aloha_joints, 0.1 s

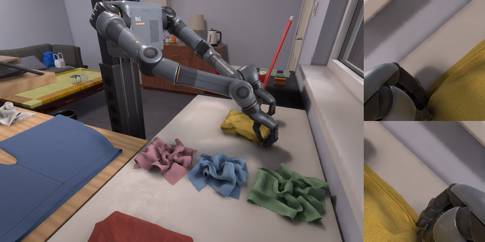R joints 56 18 -49 40 43 -41 19, 772 -136 775, 1 0 -100, 97 23 1, 0, tips 18 45 120, 25 59 123, 6 59 123, -14 57 121. L joints 51 19 -56 57 24 -54 58, 730 77 776, 0 -2 -100, -100 -5 0, 0, tips 17 -44 120, 25 -58 124, 6 -58 123, -13 -57 121. Torso joints 639. Base. Camera 840 -844 1199, -46 75 -47, 85 52 0
[0.890, 0.336, -0.983, 0.993, 0.415, -0.937, 1.004, 0.00, 0.017, -0.044, 0.120, 0.025, -0.058, 0.124, 0.006, -0.058, 0.123, -0.013, -0.057, 0.121, 0.981, 0.315, -0.860, 0.696, 0.753, -0.719, 0.328, 0.00, 0.018, 0.045, 0.120, 0.025, 0.059, 0.123, 0.006, 0.059, 0.123, -0.014, 0.057, 0.121, 0.639, 0.000, 0.000, 0.000]

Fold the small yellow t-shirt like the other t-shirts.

[0.894, 0.329, -0.986, 0.975, 0.421, -0.931, 1.000, 0.00, 0.017, -0.041, 0.122, 0.025, -0.057, 0.124, 0.006, -0.057, 0.123, -0.014, -0.056, 0.121, 0.993, 0.298, -0.864, 0.656, 0.770, -0.707, 0.311, 0.00, 0.017, 0.043, 0.121, 0.025, 0.056, 0.123, 0.006, 0.057, 0.123, -0.013, 0.056, 0.121, 0.639, 0.000, 0.000, 0.000]
